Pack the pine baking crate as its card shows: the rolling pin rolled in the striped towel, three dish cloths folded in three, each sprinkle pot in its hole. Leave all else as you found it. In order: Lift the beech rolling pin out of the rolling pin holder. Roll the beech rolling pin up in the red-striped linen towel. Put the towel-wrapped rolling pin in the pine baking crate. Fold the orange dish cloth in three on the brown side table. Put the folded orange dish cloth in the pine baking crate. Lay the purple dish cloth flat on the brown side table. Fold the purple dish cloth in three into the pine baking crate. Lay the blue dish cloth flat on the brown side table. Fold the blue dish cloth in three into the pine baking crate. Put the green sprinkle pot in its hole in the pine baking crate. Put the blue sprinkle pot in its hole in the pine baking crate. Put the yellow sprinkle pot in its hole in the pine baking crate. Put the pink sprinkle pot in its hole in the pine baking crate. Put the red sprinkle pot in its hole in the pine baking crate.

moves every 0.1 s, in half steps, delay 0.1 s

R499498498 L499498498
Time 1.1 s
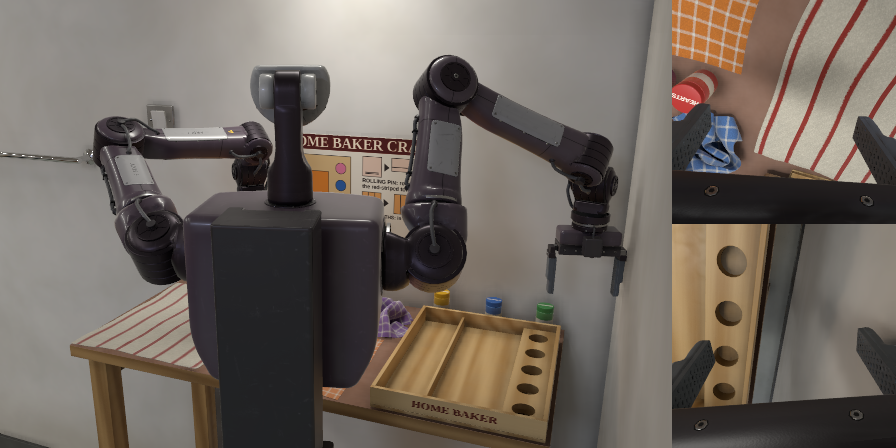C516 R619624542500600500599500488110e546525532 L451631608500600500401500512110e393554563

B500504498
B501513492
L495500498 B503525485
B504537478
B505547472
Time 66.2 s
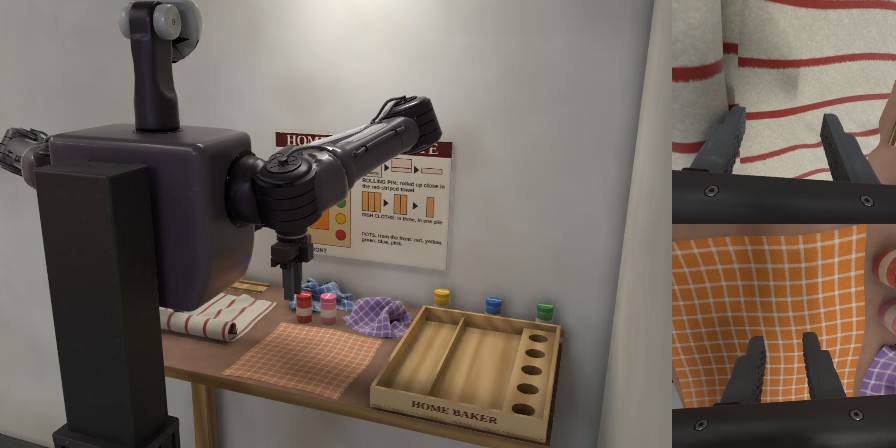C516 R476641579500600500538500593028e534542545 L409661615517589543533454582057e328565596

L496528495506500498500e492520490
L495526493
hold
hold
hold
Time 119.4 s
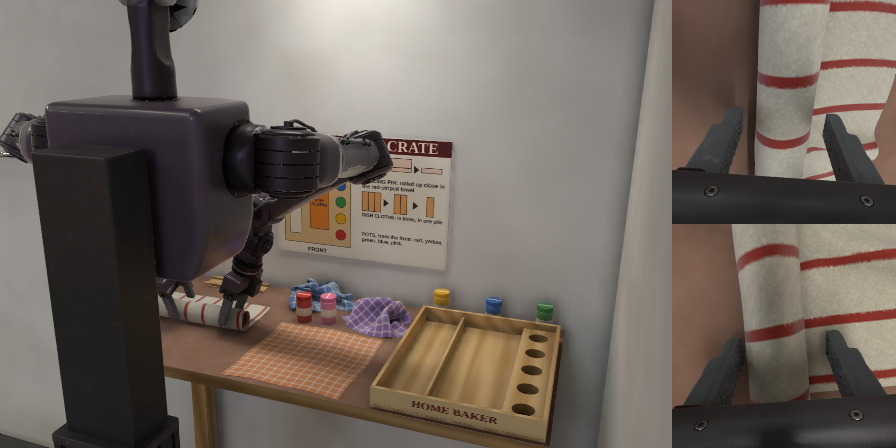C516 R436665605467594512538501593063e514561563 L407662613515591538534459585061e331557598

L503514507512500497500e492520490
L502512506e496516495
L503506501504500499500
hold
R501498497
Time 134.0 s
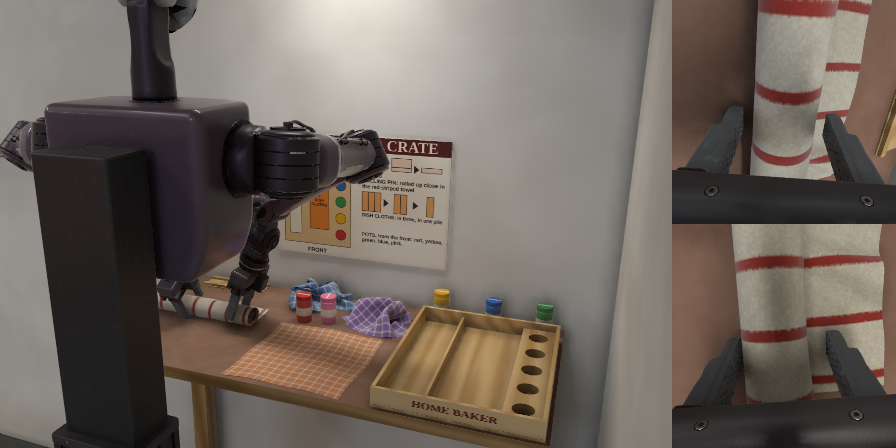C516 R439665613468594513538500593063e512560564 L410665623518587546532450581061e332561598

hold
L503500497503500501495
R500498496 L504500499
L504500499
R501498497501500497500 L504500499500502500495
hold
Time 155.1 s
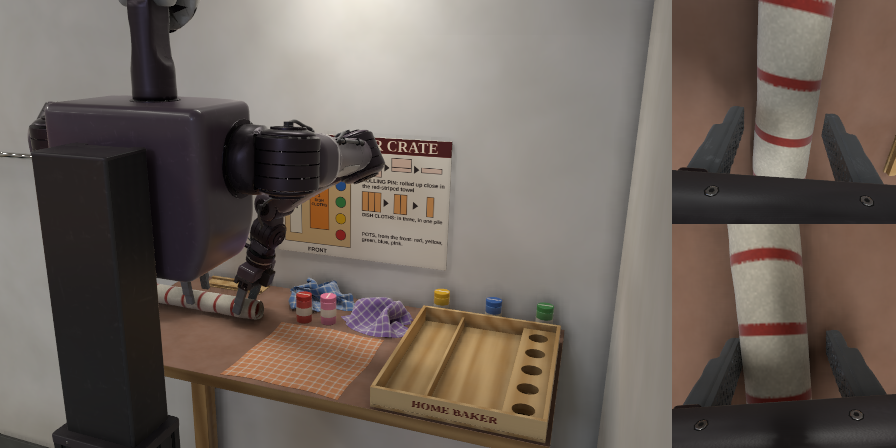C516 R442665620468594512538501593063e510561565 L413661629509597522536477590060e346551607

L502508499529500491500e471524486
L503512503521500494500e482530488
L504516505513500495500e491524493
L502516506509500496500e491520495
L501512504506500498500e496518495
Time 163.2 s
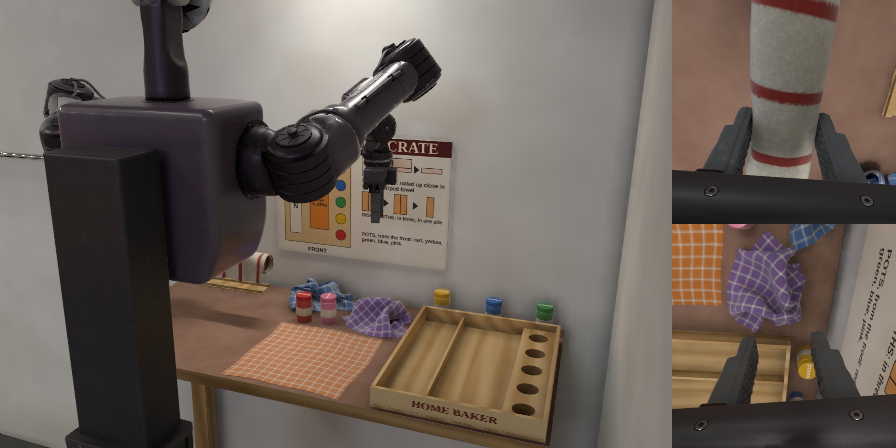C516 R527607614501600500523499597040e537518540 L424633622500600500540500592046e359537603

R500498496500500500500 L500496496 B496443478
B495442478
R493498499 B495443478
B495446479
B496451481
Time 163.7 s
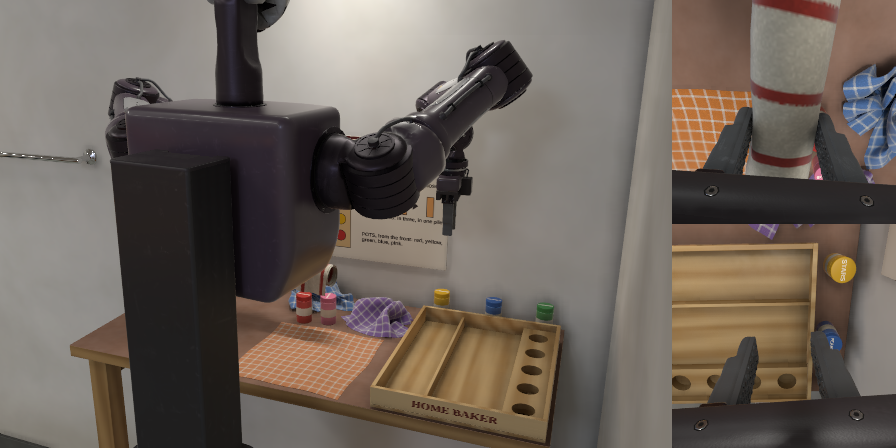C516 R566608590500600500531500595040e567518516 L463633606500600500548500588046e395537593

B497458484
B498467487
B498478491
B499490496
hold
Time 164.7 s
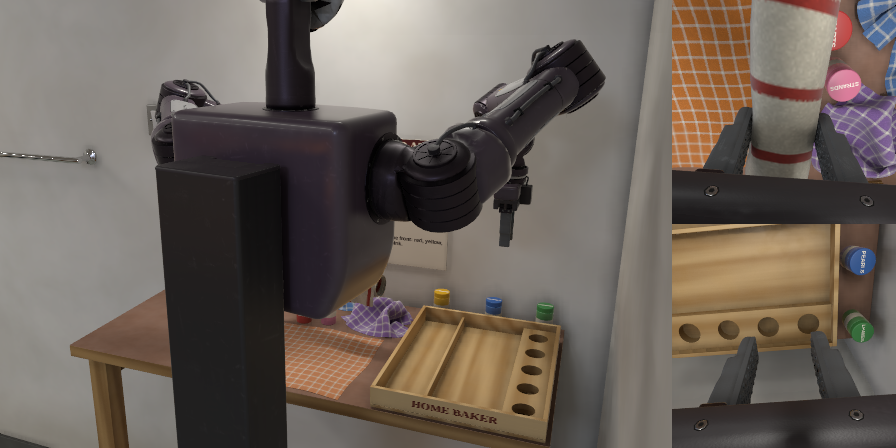C516 R589607572501600500536500593040e587518498 L488633594500600500553500585046e420537585

hold
hold
L502498495500502500500
L508496488500506500500
L518496480500514500500
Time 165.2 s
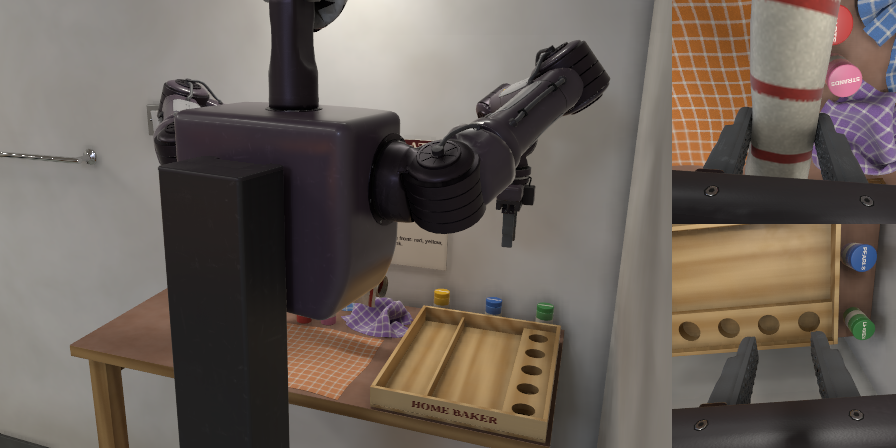C516 R590607572501600500536499593040e587518498 L489633593500600500553500585046e421537585

L524496473500518500500
L530498468500522500500
L535498464500526500500
L537498464500526500500
L536498466499526498500
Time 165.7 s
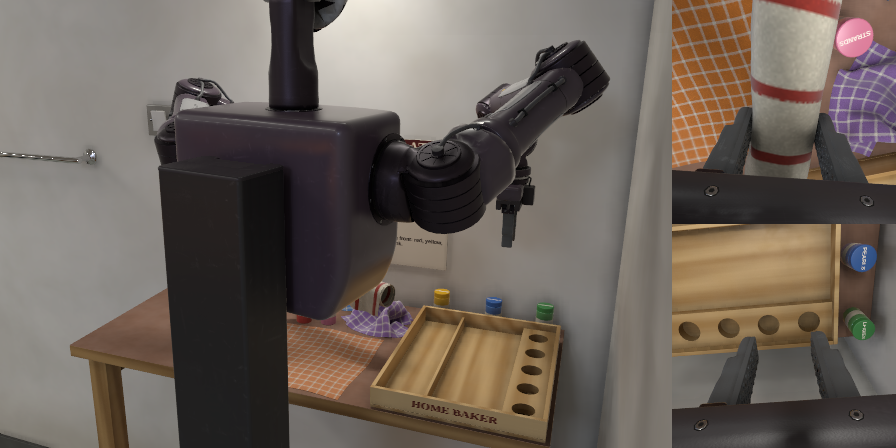C516 R590607572500600500536500593040e587518498 L496633586500600500568500573046e428537586

L537498468499528498500
L537498468500528500500e550492501
L537500470500526500500
L538500472500526500500
L539500474500526500500
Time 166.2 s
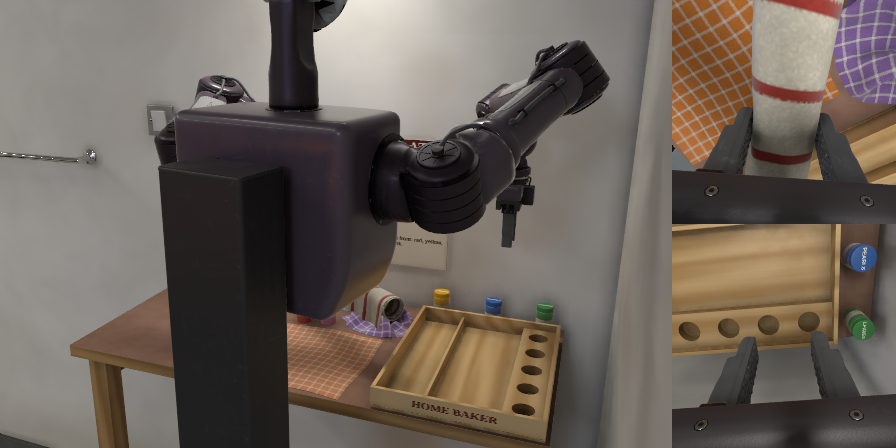C516 R590608572500600500536500593040e587518498 L507633578500600500585500553046e439536587

L540498475500526500500
L542498477499526498500
L543500478499526498500
L544500480500526500500
L544500480500528500500
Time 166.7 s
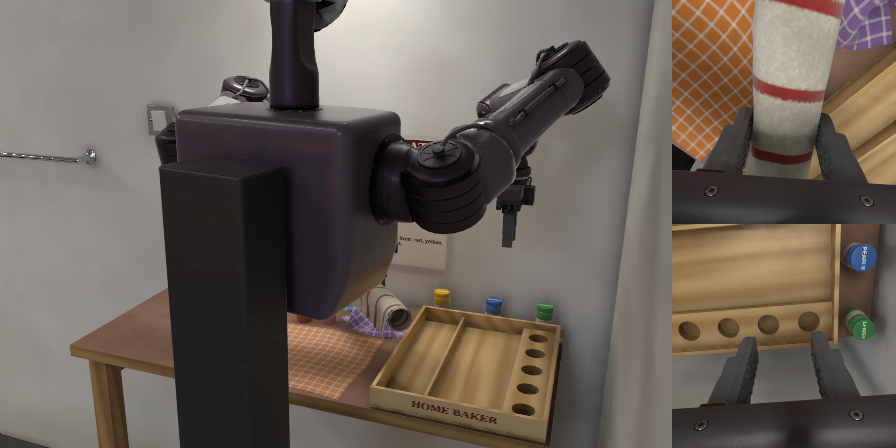C516 R590608571500600500536499593040e587518498 L518634571500600500595500530046e452536586

L546502480500528500500e554494485
L548504479502526499500
R499498496 L548504479502526499500
L546504480499526498500
L544504480499526498500
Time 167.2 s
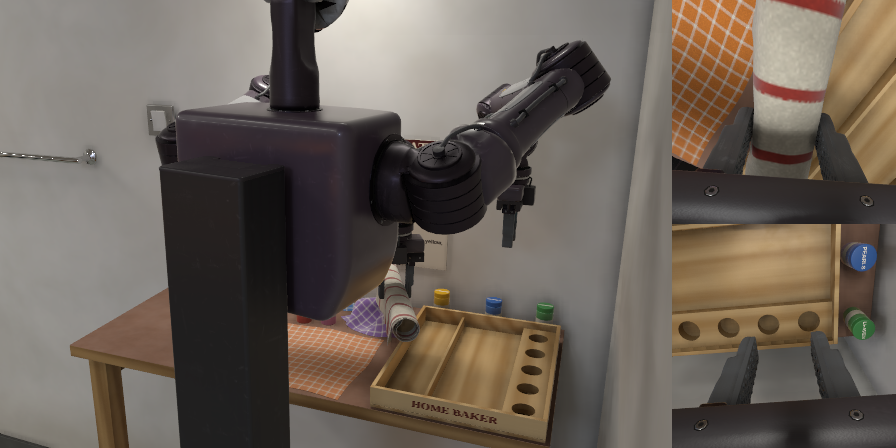C516 R590608571500600500536499593040e587518497 L532636566500600500600500504046e466535581

L542506481500526500500
L540508482500526500500
L538508482500526500500
L535510484502526499500
L532512487501524497500
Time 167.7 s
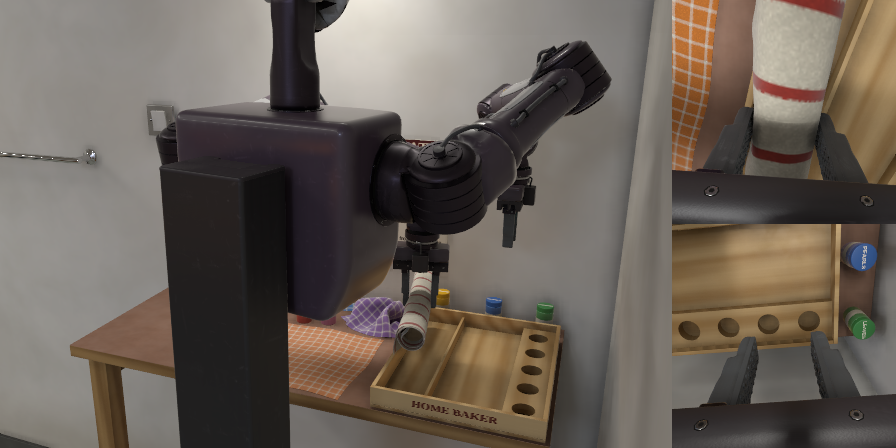C516 R590608571500600500536499593040e587518497 L544639561500600500598500479046e479537575

L528520489499518498500
L523528488500510500500
L518532491500506500500
L514530492
L509522494500502500500
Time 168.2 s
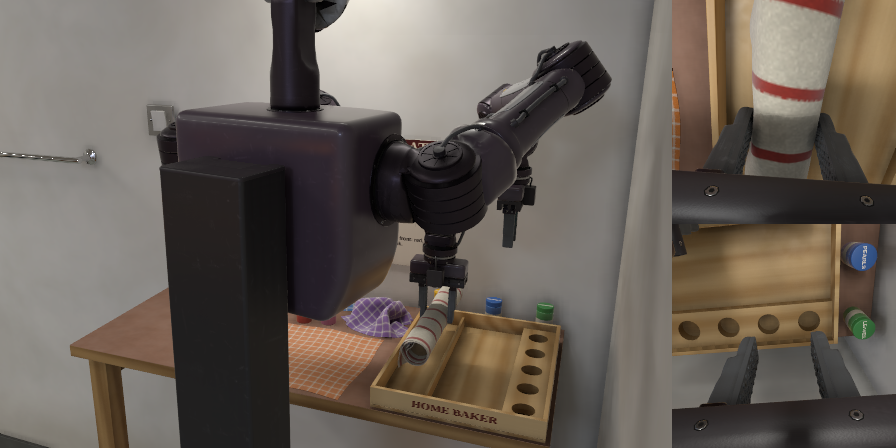C516 R590608571500600500536499593040e587518497 L552646558500600500594500465046e487542570

L503512497
L499502496502502499500
L497498499
hold
hold
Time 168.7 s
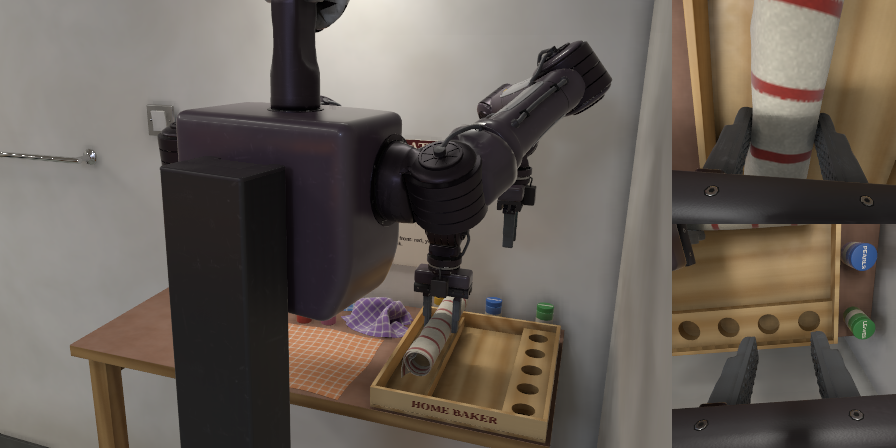C516 R590608571500600500536499593040e587518497 L554650557500600501593500463046e489544568

hold
hold
L496496500
L494496500
L494496500
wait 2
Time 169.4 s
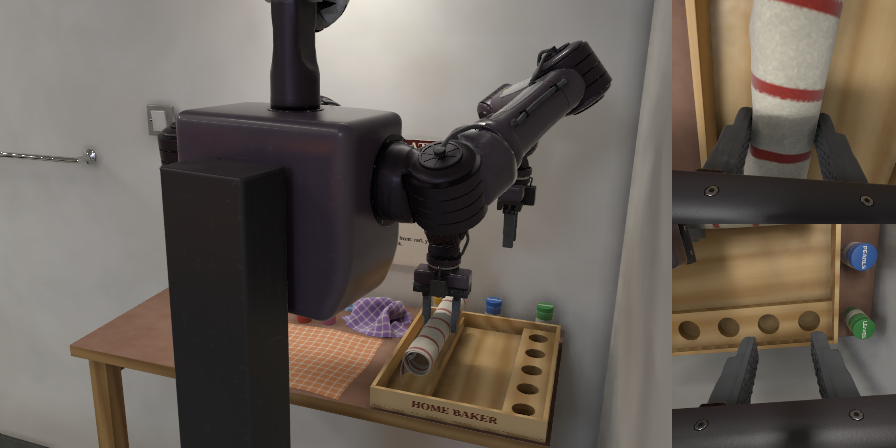C516 R590608571500600500536499593040e587518497 L554650557500600500593500464046e489544569

hold
L497498497
L497502497
L496506500
L496508500498500501500
L497508499
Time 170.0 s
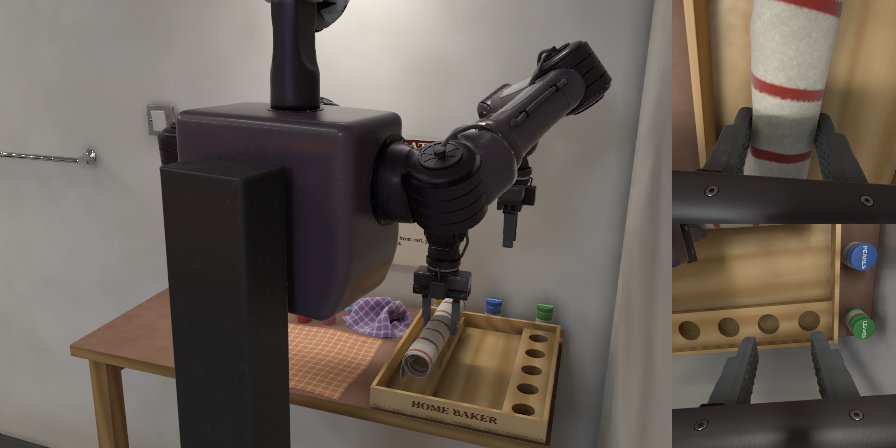C516 R590608571500600500536499593040e587518497 L554651557500600500593500464046e489545568

L497508499
L497508499
L497506497
L495506498
L496506500
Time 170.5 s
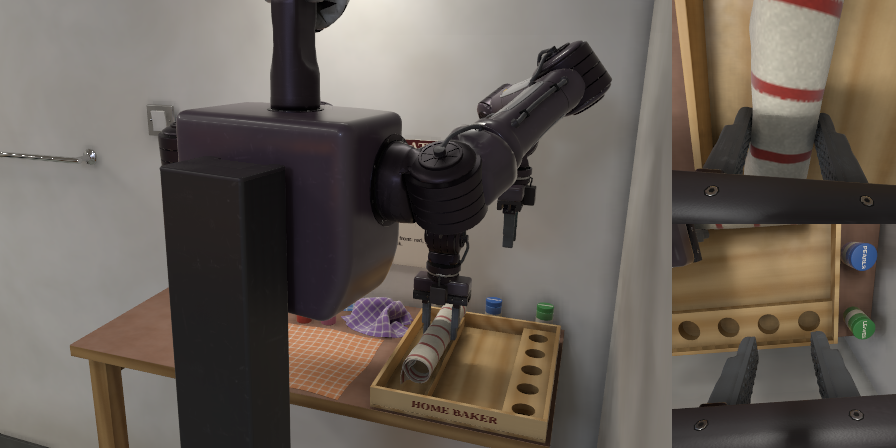C516 R590608571500600500536499593040e587518497 L554654557500600500593500464046e490547568

L496506500
L494506500
L492506501
L492504501e501500502
L489502500e501496502
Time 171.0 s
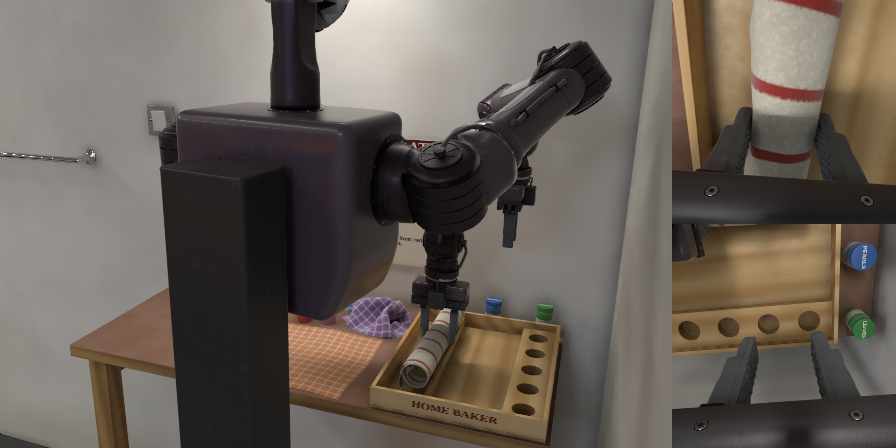C516 R590608571500600500536499593040e587518497 L553657557500600500593500464046e490549568

L489502500
L488504503
L488504503
L488502503
L488504503
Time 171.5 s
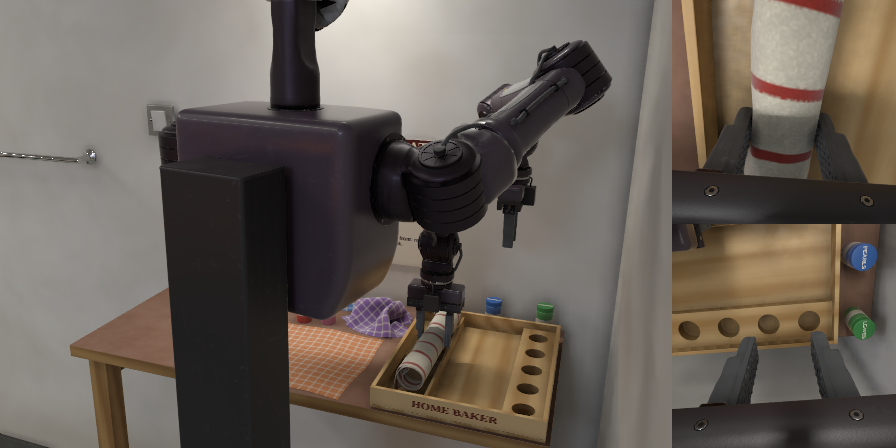C516 R590608571500600500536500593040e587518498 L551659558500600500593500464046e489548569

L490504502
L489502500
L487502501
L488502503
L488502503
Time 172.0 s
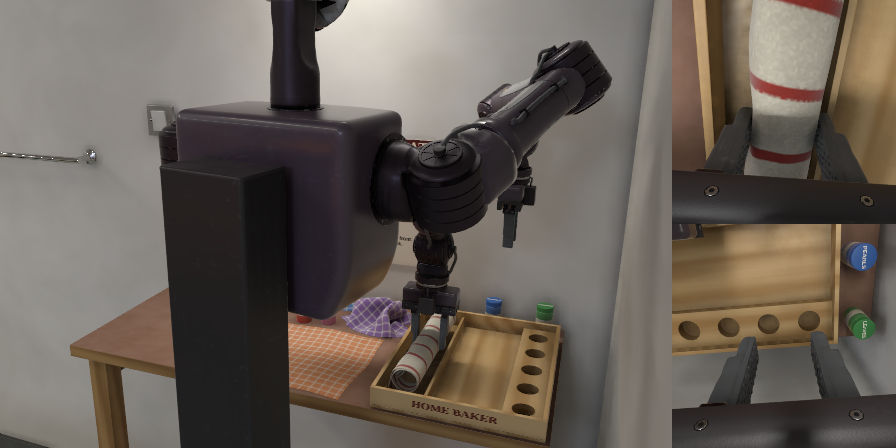C516 R590608571500600500536499593040e587518497 L548660559500600500593500464046e487549570

L488502503
L488504503
L490504502
L492504501
L494506500
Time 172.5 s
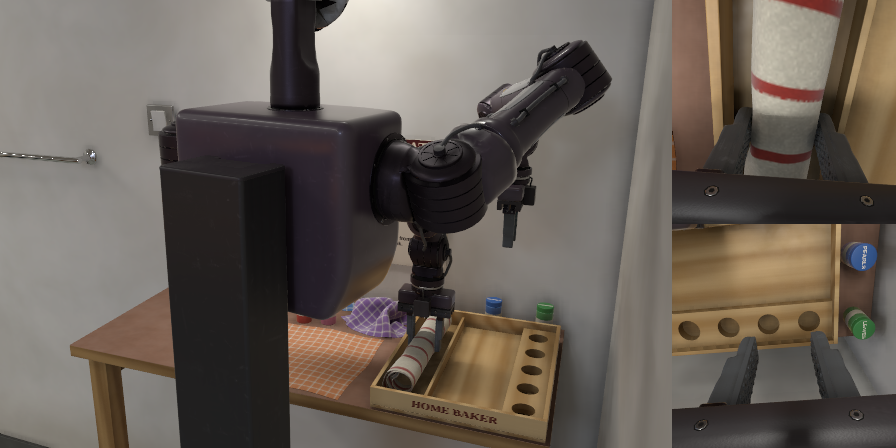C516 R590608571500600500536499593040e587518497 L546662560500600500593500464046e486550572

L494506500
L496504500
L497502499
hold
L497498499
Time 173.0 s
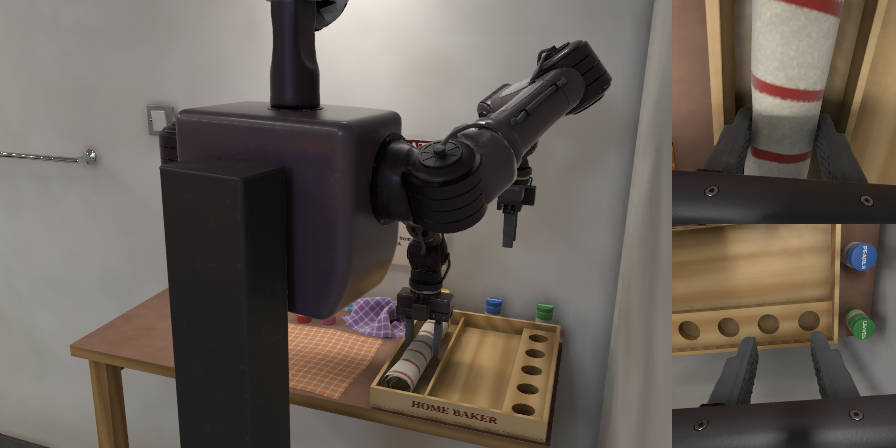C516 R590608571500600500536499593040e587518497 L546664560499600500593500464046e486551572

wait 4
L497500499
L497500499499500498500
L497500499
L499502498
hold
L497496499
hold
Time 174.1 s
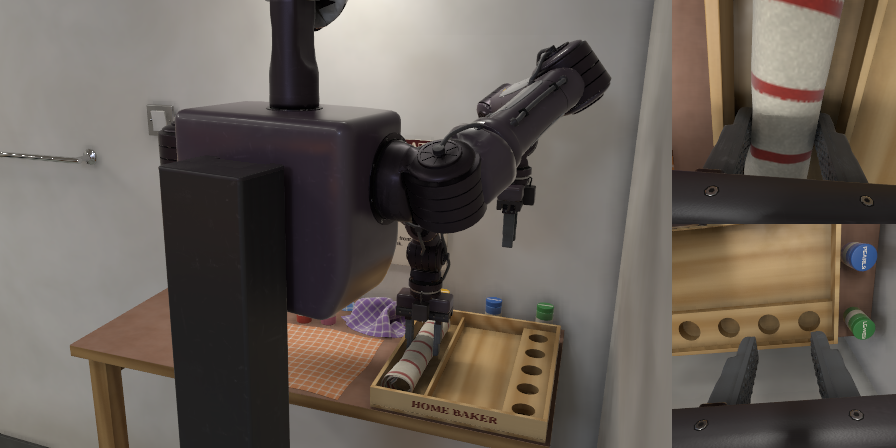C516 R590607571500600500536499593040e587518498 L546664560500600500593500464046e486551572

hold
L497498499
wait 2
L497500499500500500515
L497500499500502500509
hold
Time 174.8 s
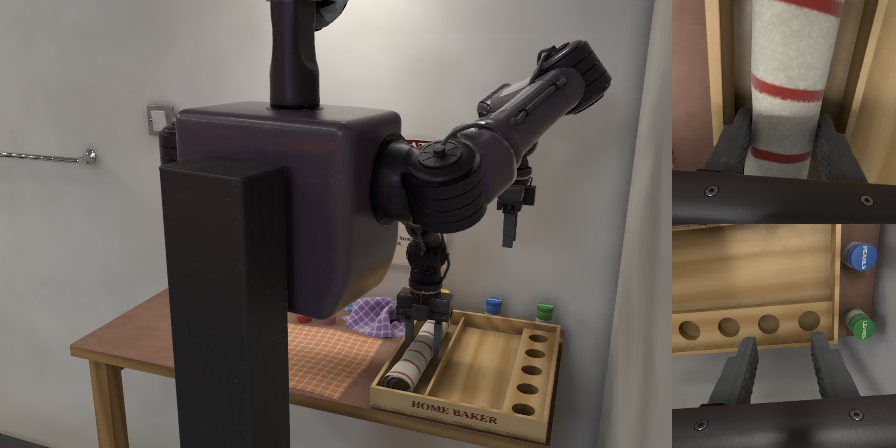C516 R590607571500600500536499593040e587518498 L546664560500600499593500464046e485551572

hold
hold
hold
hold
hold
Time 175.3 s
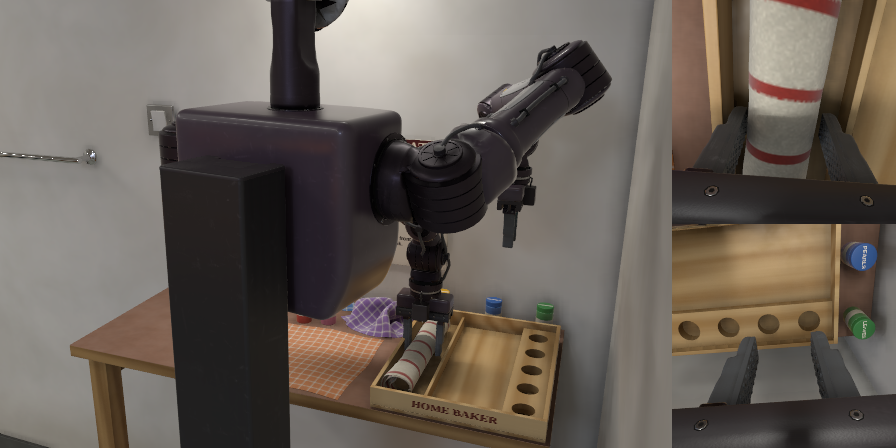C516 R590608571500600500536499593040e587518498 L546664560500600499593500463055e486551572

hold
hold
L497490499
L497482499
L497470499502498499500
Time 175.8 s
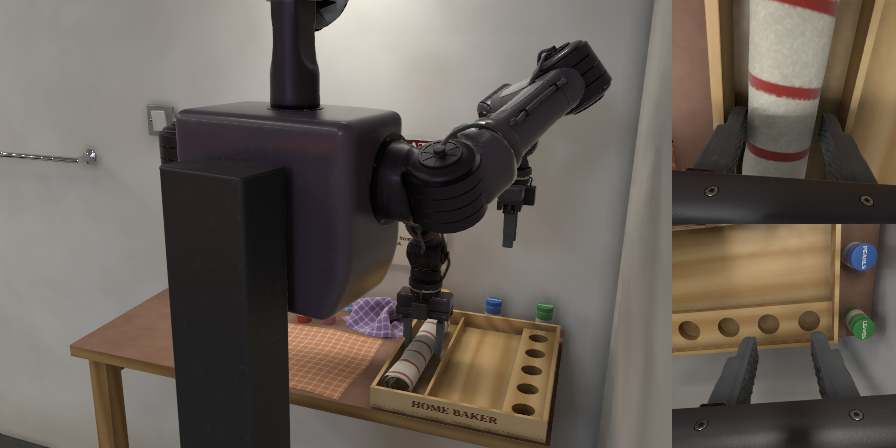C516 R590608571500600500536499593040e587518498 L546663560500600499593500463055e485551572

L497462499
L496458500
L497460499
L496468500
L497480499
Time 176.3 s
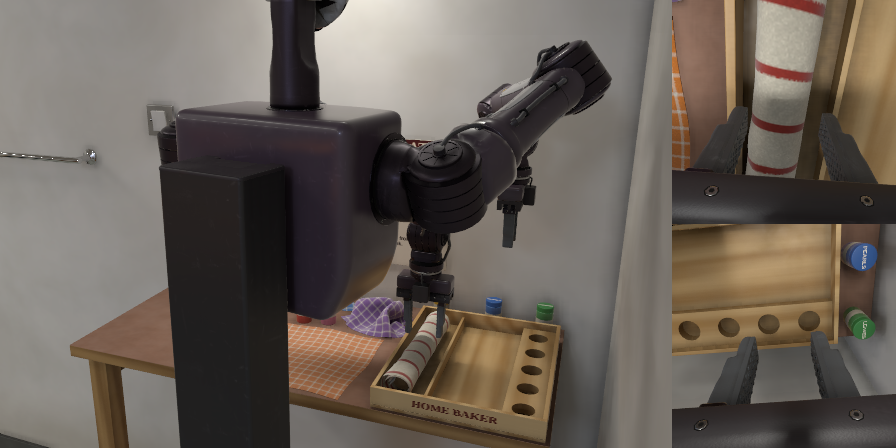C516 R590608571500600500536499593040e587518498 L546653560500600500593500464055e483545573

L497490499
L497496499
hold
hold
hold
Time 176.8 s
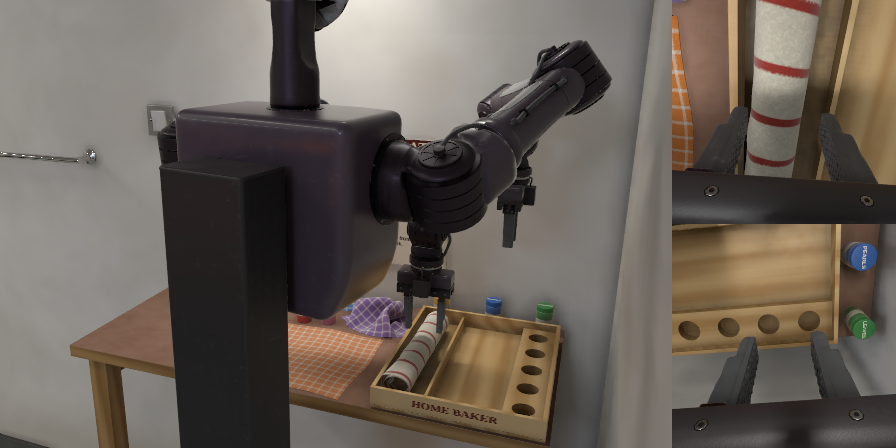C516 R590608571500600500536499593040e587518498 L546651560500600500593500464055e483543574

R491500499500500500495 L489496500500496500475
R486500502 L481492501500492500500
R474502506 L467488504500486500500
R465506510 L452484509500480500500
R455508512500500500495 L441482509500476500500
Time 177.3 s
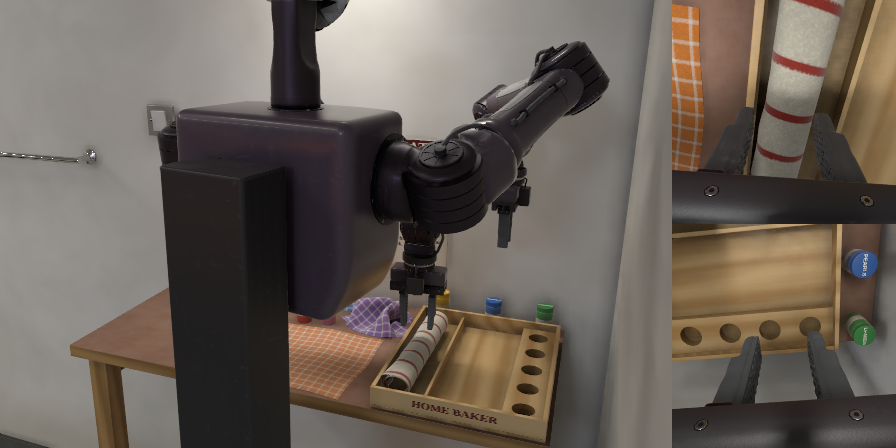C516 R587608572500600500536500593035e587518499 L541650561500600500596500472038e479542576

R451510513 L436482506500474500500
R452512510 L433482505500472500500e446484522
R452514509 L435482505500472500500e444488521
R454514508 L437486504498472501500e443496519
R452516509 L436490502498472501500
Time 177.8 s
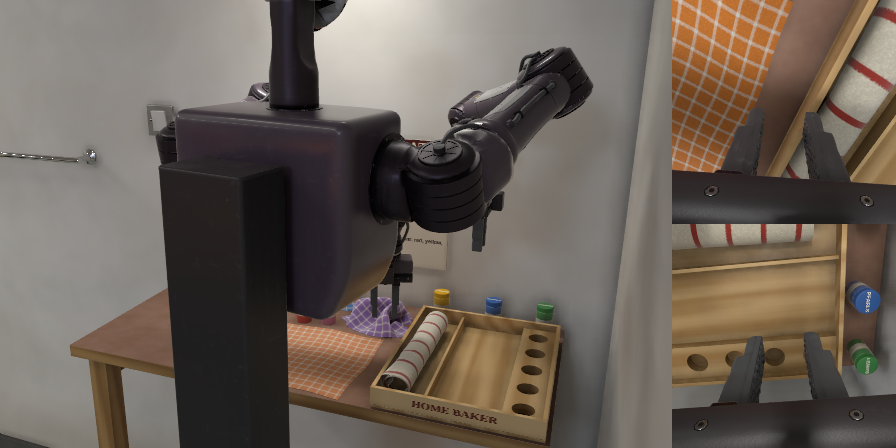C516 R574612576500600500537500593030e583521503 L523645563500600500600500498030e464539583

R451518507 L436494502501472502500
R453518506 L436498502501472502500
R453520502 L435500498500472500500
R449522497 L434502496500472500500
R447524491 L433502495500472500500
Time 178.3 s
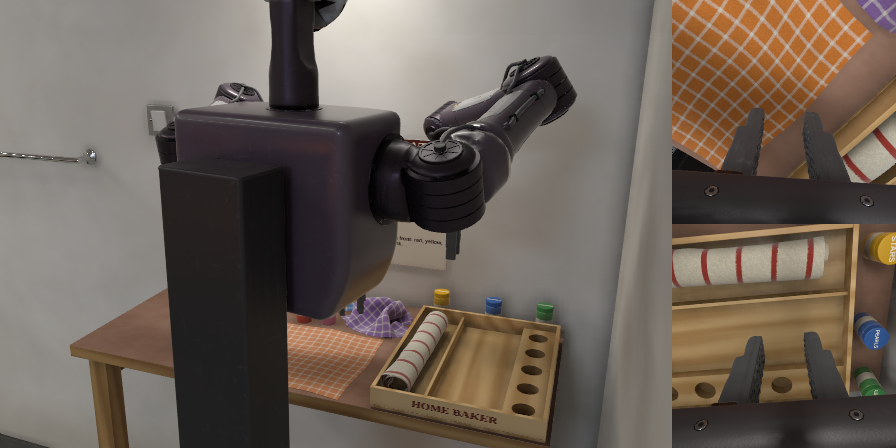C516 R561618578500600500537500593030e579524509 L506644565500600500597500525030e447539587

R445528487e483512517 L431504493500472500500e440502500
R443530482 L432506491501472502500
R442530478 L432506491501472502500
R443532476 L434506490498472501500
R444532473 L435508489498472501500
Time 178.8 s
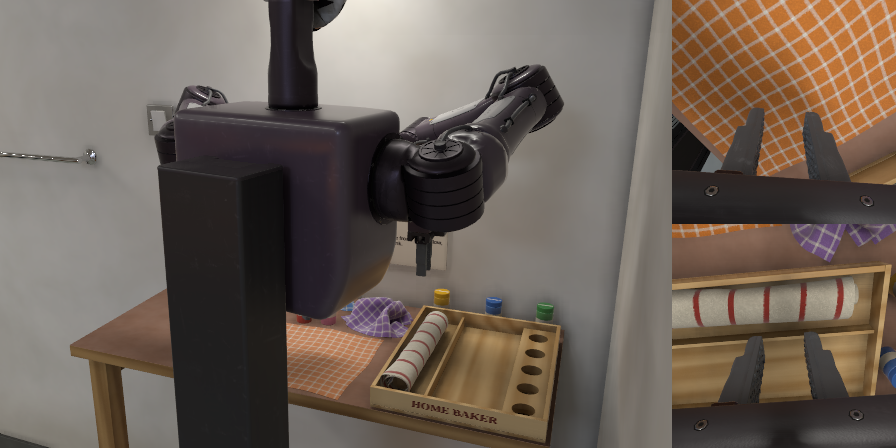C516 R545626575500600500537500593030e576527513 L486646563500600500586500550030e429541587

R442532469 L439508488500472500500
R444534469 L443510486500472500500e436528480
R447534465 L446510485501472502500e442528480
R450532466 L451508485501474502500
R452530466 L459508484500474500500
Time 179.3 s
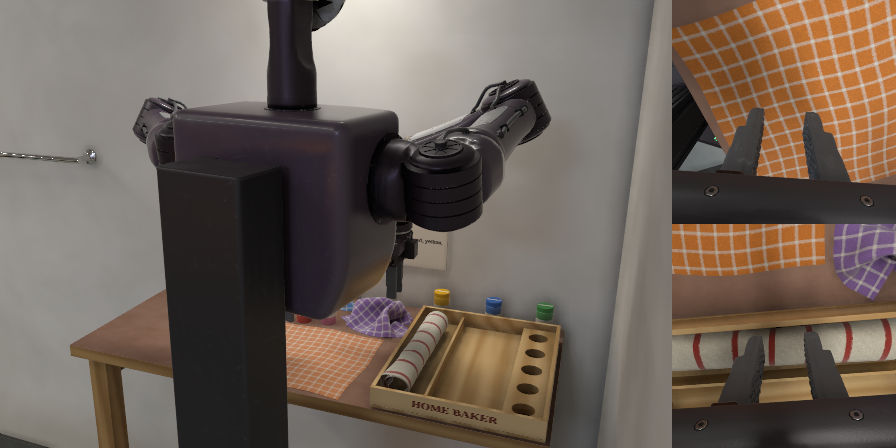C516 R529636567500600500537500593030e574533516 L470649561500600500569500572030e409546582

R454530465 L467510483500476500500e459520480
R455528464e482516514 L472510483500482500500e464524480
R454526460 L472510483500486500500
R454526454 L471510481501488502500
R453526452 L473512481501490502500
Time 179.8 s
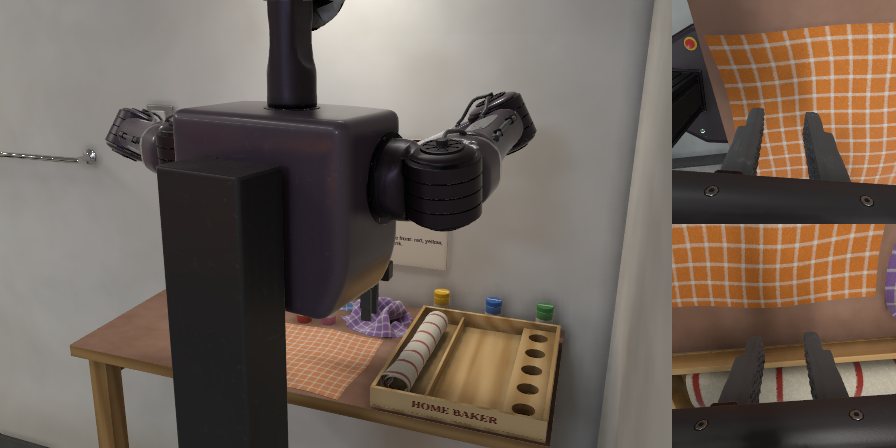C516 R516644558500600500537500593030e569539520 L460652557500600500555500584030e397551576

R455524451 L475512482500490500500e467516477
R454524450 L477512481500488500500e471518475
R454526450 L479514480500488500500
R458526450 L483516483502490499500
R464530452e472524511 L486518486502490499500
